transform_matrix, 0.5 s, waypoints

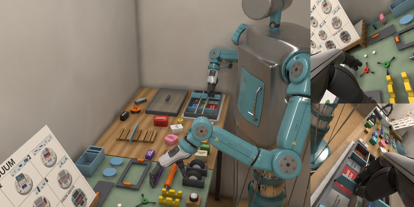R 88 -525 846, 4 1 -100, 58 81 3, 0, tips 15 38 124, 24 51 126, 6 54 125. L 524 239 907, 0 0 -100, -100 0 0, 96, tips 15 12 123, 21 -106 124, 4 -106 125. Base. Camera 758 1203 1668, -18 -89 -43, -98 21 -3
right matrix: -0.814 0.579 0.038 0.088 0.580 0.815 0.008 -0.525 -0.027 0.028 -0.999 0.846; gripper: 0.000; thumb: 0.015 0.038 0.124; index: 0.024 0.051 0.126; middle: 0.006 0.054 0.125
left matrix: 0.000 -1.000 0.000 0.524 -1.000 0.000 0.000 0.239 0.000 0.000 -1.000 0.907; gripper: 0.096; thumb: 0.015 0.012 0.123; index: 0.021 -0.106 0.124; middle: 0.004 -0.106 0.125
base: 0.000 0.000 0.000

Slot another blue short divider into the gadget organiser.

right matrix: -0.814 0.580 0.044 0.088 0.581 0.814 0.003 -0.525 -0.034 0.028 -0.999 0.839; thumb: 0.018 0.048 0.121; index: 0.022 0.045 0.123; middle: 0.005 0.049 0.123
